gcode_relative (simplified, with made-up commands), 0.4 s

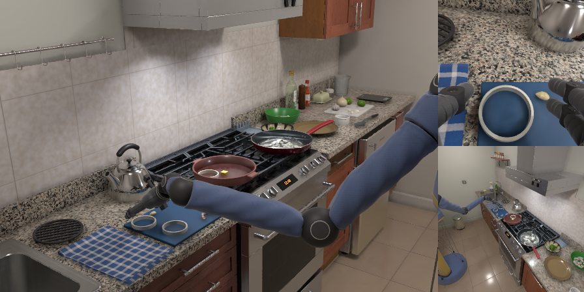R 1034 -581 990, 47 -64 -61, -76 -65 10, 99, tips 0 -62 176, 15 59 178, -15 61 178. Base. Camera 868 1058 1780, -7 -94 -32, -100 8 -3

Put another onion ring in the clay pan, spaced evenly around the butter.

G91 G1 X-0.3 Y-0.7 Z-31.5 A0.0 B0.0 C0.0 S99.5
